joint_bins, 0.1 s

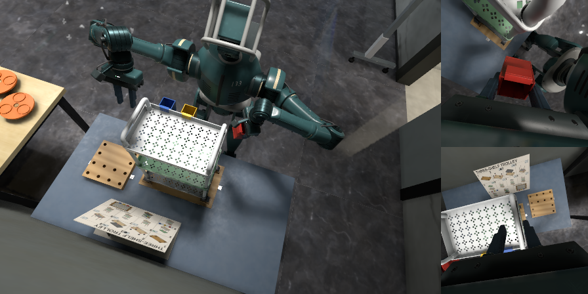R joints 138 53 -91 97 112 -109 -131, 408 -263 1294, 33 1 -94, -1 -100 -1, 36. L joints 105 54 -71 134 -55 96 23, 258 152 1107, -11 -15 -98, -89 -43 16, 55. Torso joints 394. Base. Camera 763 111 1949, -42 -3 -91, -30 95 10

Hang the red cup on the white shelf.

128 128 128 128 128 128 128 83 139 112 124 120 136 125 165 105 128 128 128 128
